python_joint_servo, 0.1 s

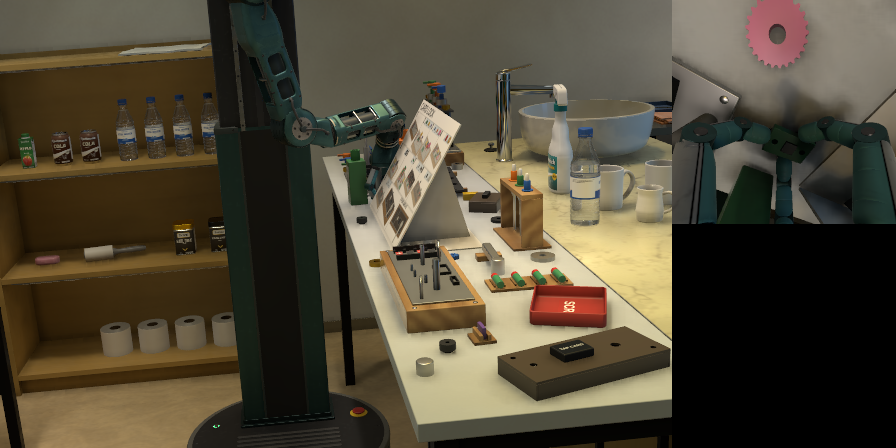R joints -114 8 88 37 -81 111, -134 315 822, 0 0 -100, 100 4 0, 35, tips 0 -25 135, 23 13 136, -23 13 136. Torso joints 758. Base. Camera 2096 42 1373, -96 6 -26, 8 99 -7
arm.servo_j([-1.997, 0.147, 1.528, 0.645, -1.408, 1.935])
arm.gripper.move(0.035)
arm.move_thumb(0.000, -0.025, 0.135)
arm.move_index(0.023, 0.013, 0.136)
arm.move_middle(-0.023, 0.013, 0.136)
torso.move(0.758)
base.move(0.000, 0.000, 0.000)

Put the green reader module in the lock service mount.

arm.servo_j([-1.997, 0.147, 1.535, 0.644, -1.414, 1.939])
arm.gripper.move(0.021)
arm.move_thumb(0.000, -0.023, 0.134)
arm.move_index(0.013, 0.009, 0.130)
arm.move_middle(-0.013, 0.009, 0.130)
